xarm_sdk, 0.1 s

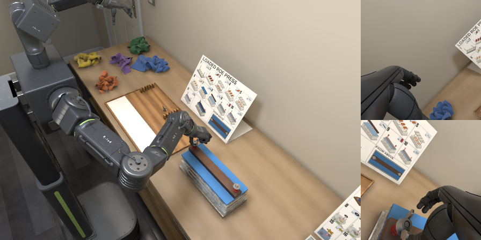R 502 -368 182, 0 0 -100, 97 -24 0, 48, tips 12 8 105, 20 68 105, 5 69 105, -8 33 56, -18 33 50. L 512 345 452, 20 -2 -98, -98 9 -20, 81, tips 13 10 103, 18 -89 104, 3 -90 105, -11 -90 102, -24 -88 86. Base. Camera 18 -951 1082, 39 58 -71, 84 -55 0
right.set_servo_cartesian([502.2, -368.2, 181.6, 180.0, 0.2, 76.1])
right.set_gripper_position(505)
right.move_thumb(12.3, 8.0, 104.5)
right.move_index(19.5, 68.2, 105.2)
right.move_middle(5.2, 68.6, 104.8)
right.move_ring(-8.3, 33.4, 55.8)
right.move_little(-18.2, 33.3, 50.1)
left.set_servo_cartesian([511.6, 345.1, 452.3, -168.6, -0.2, -95.6])
left.set_gripper_position(850)
left.move_thumb(12.6, 10.3, 103.3)
left.move_index(17.7, -89.0, 104.3)
left.move_middle(3.3, -89.5, 105.2)
left.move_ring(-10.5, -90.1, 102.1)
left.move_little(-23.7, -87.9, 85.7)
base.move(0.0, 0.0, 0.0)

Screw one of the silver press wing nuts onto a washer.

right.set_servo_cartesian([502.5, -367.8, 182.4, 180.0, 0.3, 76.0])
right.set_gripper_position(405)
right.move_thumb(12.8, 12.6, 104.6)
right.move_index(19.5, 63.2, 105.2)
right.move_middle(5.2, 64.3, 104.8)
right.move_ring(-8.3, 33.3, 55.7)
right.move_little(-18.0, 33.3, 49.8)
left.set_servo_cartesian([511.6, 345.2, 452.3, -168.7, -0.2, -95.6])
base.move(0.0, 0.1, 0.0)
